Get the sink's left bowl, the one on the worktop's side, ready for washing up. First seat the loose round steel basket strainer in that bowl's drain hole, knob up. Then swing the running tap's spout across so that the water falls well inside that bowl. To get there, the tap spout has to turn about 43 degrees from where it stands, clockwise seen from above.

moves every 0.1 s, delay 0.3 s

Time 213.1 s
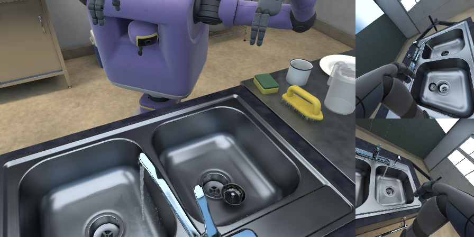C541 R450574447500600501465501406083t517489604i526592607m507592607e388542499 L555584441499600500535500594083t517511604i526408607m507408607e606593491

R499499502 L499498502
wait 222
L499506497t500497501i500503500m500503500
Re500501499 L498514491t500489501i500512500m500512500e500506501
L496525483501499499500t500489501e499509500
L494534476t500487501i500512500m500512500e499508501
Re501502498 L493541472501499499500t500489500i500512500m500512500e499509500
L493544471501499499500t500488500i500512500m500512500e498509497
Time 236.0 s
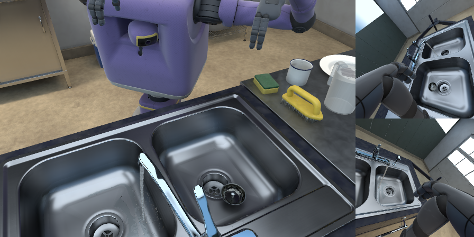C541 R450574447500600501465501406083t517489604i526592607m507592607e388542499 L555587439499600500535500594081t517508605i526412607m507412607e606595492

L493545470501499499500t500488500i500512500m500512500
L494545470501499499500t500498500i500504500m500504500
L494545470t500492499i500506499m500503499
L493545469500499499500t500498500i500504500m500504500e495497485
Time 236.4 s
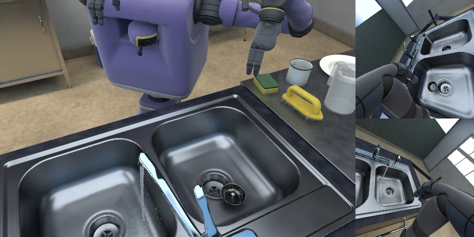C541 R450574447500600501465501406083t517489604i526592607m507592607e388542498 L552604427500600503533497594050t517493606i526427607m507427607e605598491

L493544469500499499500t500497500e493495481
L492544469500499499500t500498500i500502500m500501500
L492544470501499499500t501484497i500510497m500505499
L492545470t500498500i500501500m500501500
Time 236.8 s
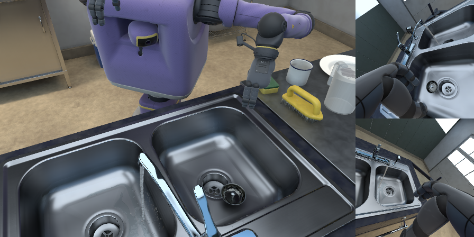C541 R450574447500600501465501406083t517489604i526592607m507592607e388543498 L549624413501600505532495595035t517485606i526434606m507434606e604598487

Re499501499 L492544469t500492499i500507499m500504500e481477464
L492544469500499500500t499506501i500497501m500497501e473473459
L493543470500499499500e467473456
L493543474e461478456
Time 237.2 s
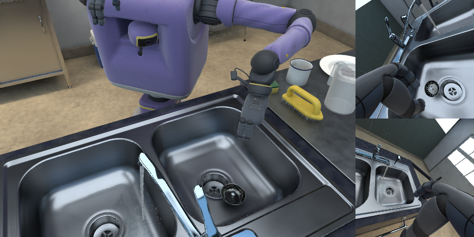C541 R450574447500600501465501406083t517489604i526592607m507592607e388543498 L546644400502600507531493595021t517476605i526440606m507440606e600592476

L493540476t500503500e456484457
Re500501499 L493537478e457496461
L494529484e466505472
L496519491e475505481
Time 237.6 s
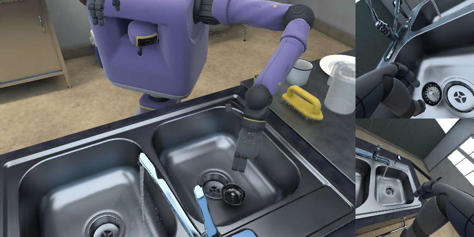C541 R450574447500600501465501406083t517489604i526592607m507592607e388543498 L544664387503600509530491595028t516481605i526437607m507437607e587582459

Re501498501 L498508496e485502490
hold
hold
L499498502500501500500
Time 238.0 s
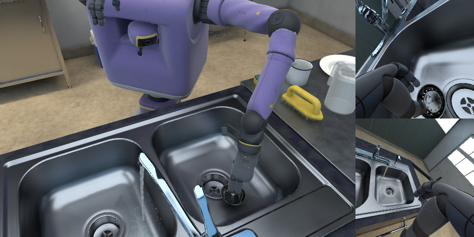C541 R450574447500600501465501406083t517489604i526592607m507592607e388543498 L542677379503600509529491595030t516483605i526437607m507437607e573581446

hold
L499498502
hold
hold
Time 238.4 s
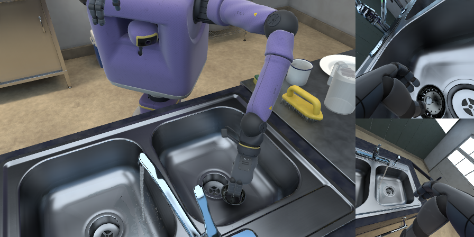C541 R450574447500600501465501406083t517489604i526592607m507592607e388542499 L542677379503600508529491595030t516483605i526437607m507437607e572581446

hold
hold
hold
hold
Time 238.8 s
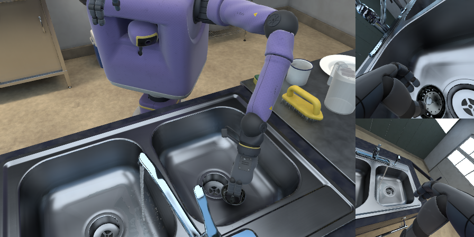C541 R450574447500600501465501406083t517489604i526592607m507592607e388542499 L542677379503600508530491595030t516483605i526437607m507437607e572581446

hold
hold
hold
hold
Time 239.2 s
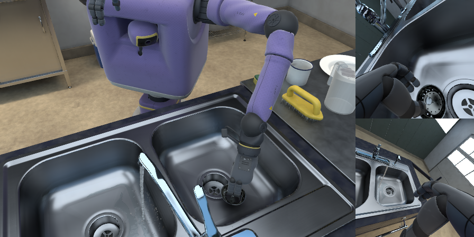C541 R450574447500600501465501406083t517489604i526592607m507592607e388542499 L542677379503600508530491595030t516483605i526437607m507437607e572581446

hold
hold
hold
hold
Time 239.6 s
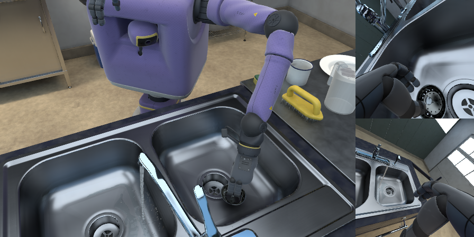C541 R450574447500600501465501406083t517489604i526592607m507592607e388542499 L542677379503600508530491595030t516483605i526437607m507437607e572581446

hold
hold
hold
hold
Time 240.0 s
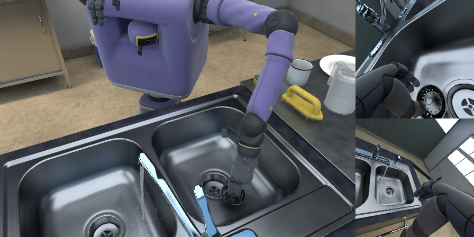C541 R450574447500600501465501406083t517489604i526592607m507592607e388542499 L542677379503600508530491595030t516483605i526437607m507437607e572581446

hold
hold
hold
hold
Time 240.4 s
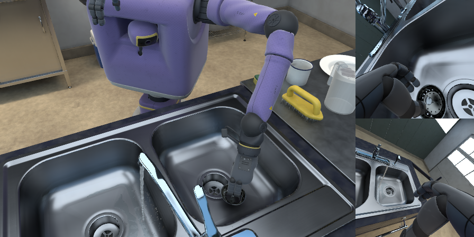C541 R450574447500600501465501406083t517489604i526592607m507592607e388542499 L542677379503600508530491595030t516483605i526437607m507437607e572581446

hold
hold
hold
hold
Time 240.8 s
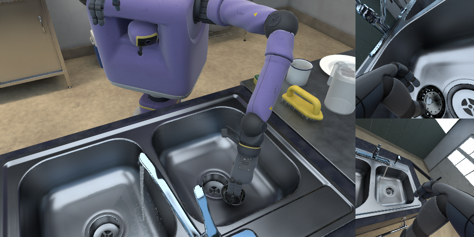C541 R450574447500600501465501406083t517489604i526592607m507592607e388542499 L542677379503600508530491595030t516483605i526437607m507437607e572581446

hold
hold
hold
hold
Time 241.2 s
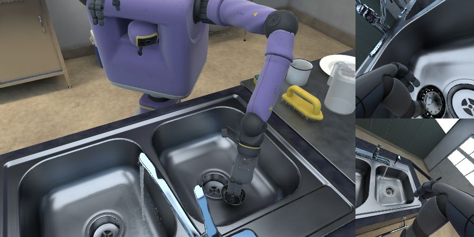C541 R450574447500600501465501406083t517489604i526592607m507592607e388542499 L542677379503600508530491595030t516483605i526437607m507437607e572581446

hold
hold
hold
hold
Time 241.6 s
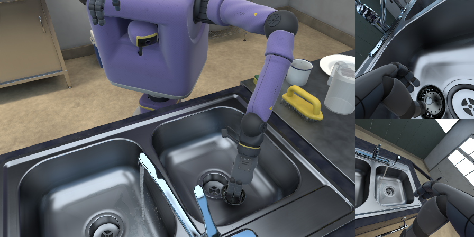C541 R450574447500600501465501406083t517489604i526592607m507592607e388542499 L542677379503600508530491595030t516483605i526437607m507437607e572581446

hold
hold
hold
hold
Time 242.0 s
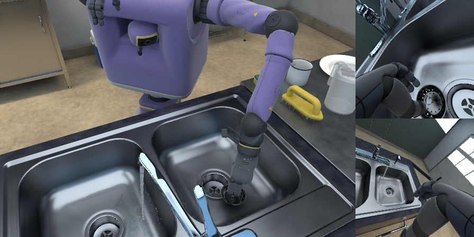C541 R450574447500600501465501406083t517489604i526592607m507592607e388542499 L542677379503600508530491595030t516483605i526437607m507437607e572581446

hold
hold
hold
hold
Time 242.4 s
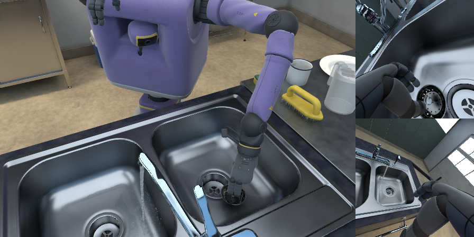C541 R450574447500600501465501406083t517489604i526592607m507592607e388542499 L542677379503600508530491595030t516483605i526437607m507437607e572581446

hold
hold
hold
hold
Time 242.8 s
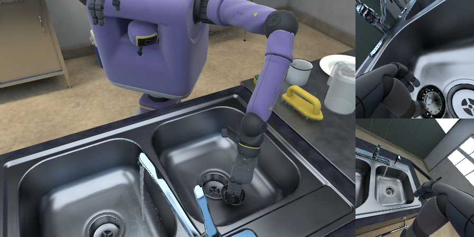C541 R450574447500600501465501406083t517489604i526592607m507592607e388542499 L542677379503600508530491595030t516483605i526437607m507437607e572581446

hold
hold
hold
hold
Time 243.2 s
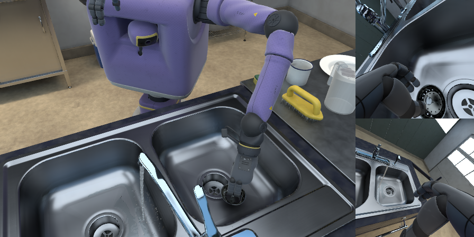C541 R450574447500600501465501406083t517489604i526592607m507592607e388542499 L542677379503600508530491595030t516483605i526437607m507437607e572581446

hold
hold
hold
hold
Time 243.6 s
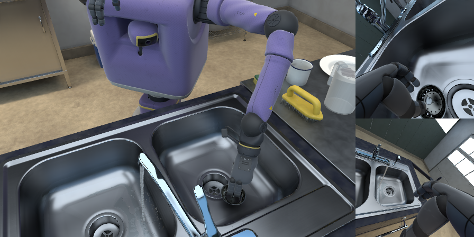C541 R450574447500600501465501406083t517489604i526592607m507592607e388542499 L542677379503600508530491595030t516483605i526437607m507437607e572581446

hold
hold
hold
hold
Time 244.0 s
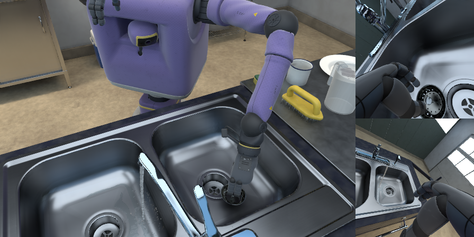C541 R450574447500600501465501406083t517489604i526592607m507592607e388542499 L542677379503600508530491595030t516483605i526437607m507437607e572581446

hold
hold
hold
hold
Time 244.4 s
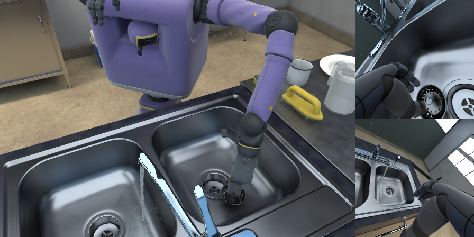C541 R450574447500600501465501406083t517489604i526592607m507592607e388542499 L542677379503600508530491595030t516483605i526437607m507437607e572581446

hold
hold
hold
hold
